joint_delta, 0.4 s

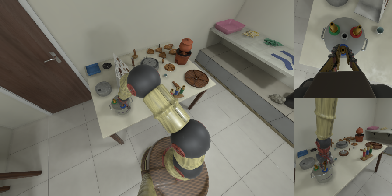R joints -35 20 39 92 -1 5 0, 552 364 963, 32 22 -92, 58 -81 1, 18. Torso joints 348. Camera 47 189 1825, 53 -6 -85, -11 -99 0

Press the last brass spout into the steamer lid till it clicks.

R501509504496502491497482
